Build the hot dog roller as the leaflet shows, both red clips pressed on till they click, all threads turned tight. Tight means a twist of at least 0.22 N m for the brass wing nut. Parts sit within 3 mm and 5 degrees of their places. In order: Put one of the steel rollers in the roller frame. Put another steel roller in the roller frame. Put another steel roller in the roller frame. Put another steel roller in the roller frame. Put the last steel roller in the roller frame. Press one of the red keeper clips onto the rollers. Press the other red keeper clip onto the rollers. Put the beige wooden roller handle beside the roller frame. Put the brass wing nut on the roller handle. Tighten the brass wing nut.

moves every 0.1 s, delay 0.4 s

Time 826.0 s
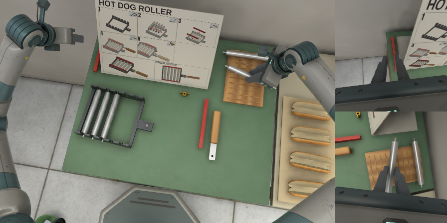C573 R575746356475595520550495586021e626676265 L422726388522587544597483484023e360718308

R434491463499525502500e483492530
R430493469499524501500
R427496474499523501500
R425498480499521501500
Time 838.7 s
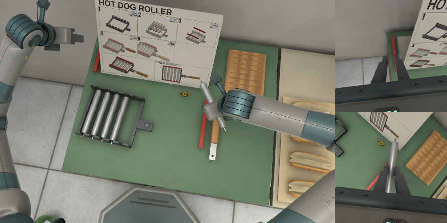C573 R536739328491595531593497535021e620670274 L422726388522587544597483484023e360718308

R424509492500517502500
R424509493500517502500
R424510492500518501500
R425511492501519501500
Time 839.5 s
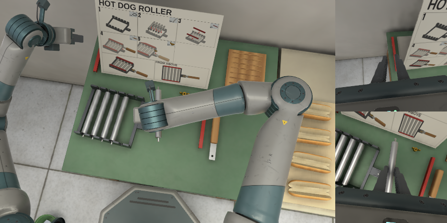C573 R489744324502595532600499498021e572675311 L422726388522587544597483484023e360718308

hold
hold
hold
hold
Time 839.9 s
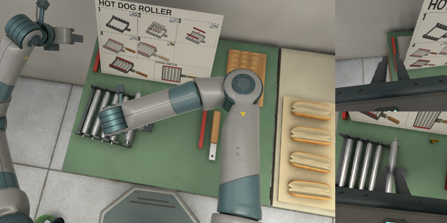C573 R468748322508595531598499478021e546680317 L422726388522587544597483484023e360717308

hold
hold
R501499499
R502499499
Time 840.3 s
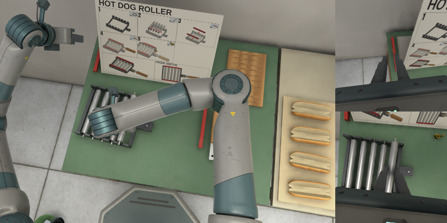C573 R465749322509595531596500474021e542681317 L422726388522587544597483484023e360717308

hold
R502499499
hold
hold
R501506499
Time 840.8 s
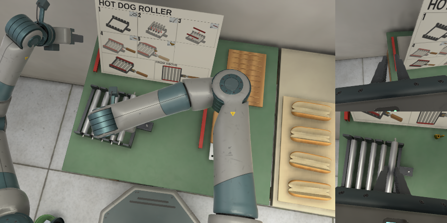C573 R465749322509595531596500474021e541681317 L422726388522587544597483484023e360717308

R501513500
R501520500
R501523500
R501523498
R501520498
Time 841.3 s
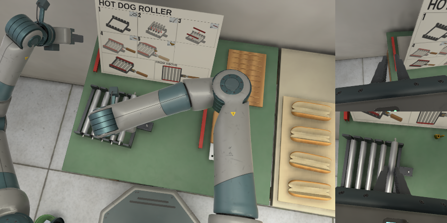C573 R465750322509595531596500474021e542681317 L422726388522587544597483484023e360717308

R501513498
R501508499500500500510
R501503499500500500505
hold
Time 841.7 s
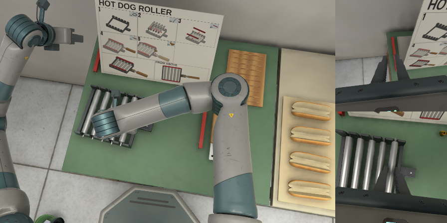C573 R465757322509595531596500474021e542686317 L422726388522587544597483484023e360717308

hold
hold
hold
hold
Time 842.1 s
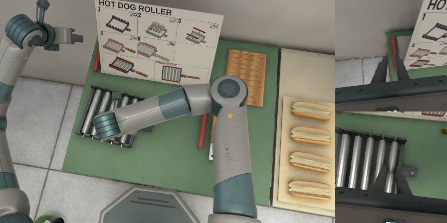C573 R465760322509595531596500474026e542688317 L422726388522587544597483484023e360717308

R501488499
R504477499
R517469499
R534469498500499500500
R550474498500498500500e551480495
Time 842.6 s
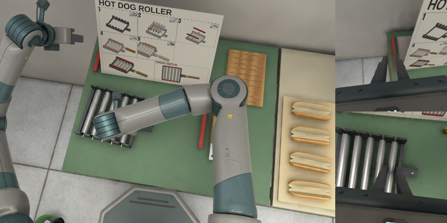C573 R465760322509595531596500474026e542688317 L422726388522587544597483484023e360717308

R561480498500497500506e564480491
R567485497e569485485
R569489497500498500500e574490480
R570492497500498500500e573491475
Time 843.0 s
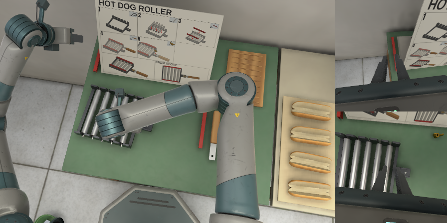C573 R470752322509595531597500474026e546684317 L422726388522587544597483484023e360717308

R570496497500497499500
R570497497500497499500
R570497498500497499500
R570500497500498500500
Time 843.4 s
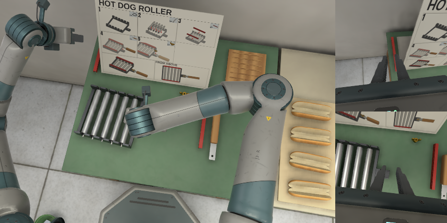C573 R490747321507595532597500477032e566678313 L422726388522587544597483484023e360717308

R569502497500498500500e569497450
R563505496500498500500
R553506497
R535505497
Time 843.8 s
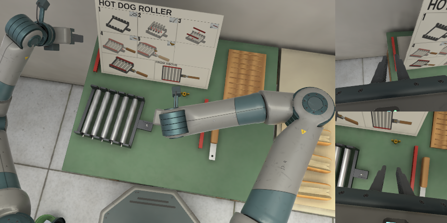C573 R512746321506594532598500480032e589677303 L422726388522587544597483484023e360718308

R519503499
hold
hold
hold
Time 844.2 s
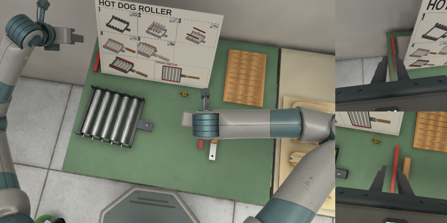C573 R531748320506594532598500482032e609676287 L422726388522587544597483484023e360717308

hold
R500512499500499500500
R500524499
R500534498
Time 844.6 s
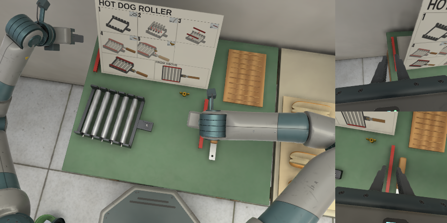C573 R534749320506594532598500482032e613677283 L422726388522587544597483484023e360717308

R500535499e499522499
R499529498
R500521499
R500513498
R500507499
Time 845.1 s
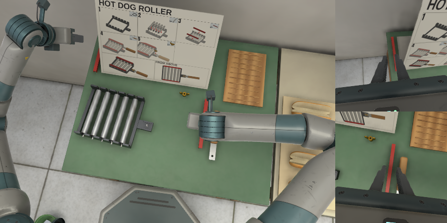C573 R534754320506595532599500483032e613681283 L422726388522587544597483484023e360717308

hold
hold
hold
R500499499500500500468
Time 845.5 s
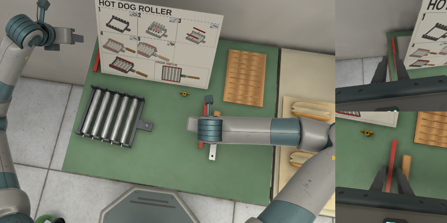C573 R534762320506595532599500483032e612686283 L422726388522587544597483484023e360717308

hold
hold
hold
hold
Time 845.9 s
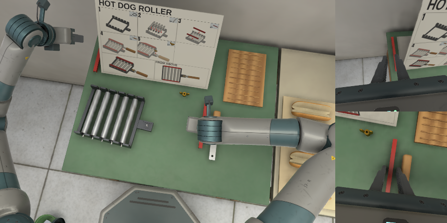C573 R534763320505594532599500483032e612686282 L422726388522587544597483484023e360717308

hold
hold
hold
R499499499
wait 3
R500493498
R499486498500499500500
R491474497500494500500
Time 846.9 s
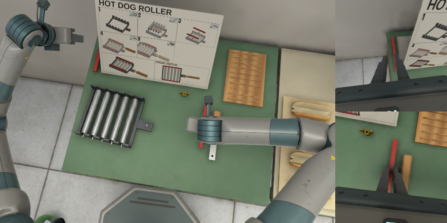C573 R534763320505595532599500483012e612686283 L422726388522587544597483484023e360717308

R479466495500488500500
R466464493500481500500e485476518
R455468492500477500500e475477525
R449474491500475500500e470479528
